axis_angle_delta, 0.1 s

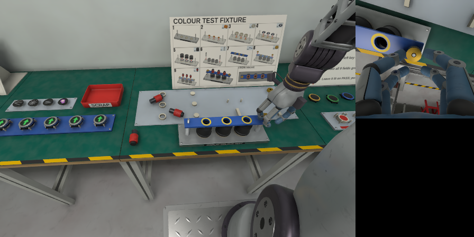R 631 -163 109, 0 0 -100, 27 -96 0, 30, tips 18 -23 146, 18 23 147, -18 19 145, -18 -19 146. Base. Head -4 51. Camera 298 185 546, 63 -4 -78, -7 -100 0

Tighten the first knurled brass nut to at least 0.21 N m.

position: 0.5 -0.8 0.0; rotation: -0.01 0.00 1.00 30.0; gripper: 3.0; thumb: 0.0 0.0 0.0; index: 0.0 0.0 0.0; middle: 0.0 0.4 0.1; ring: 0.0 -0.3 0.1
base: 0.0 0.0 0.0
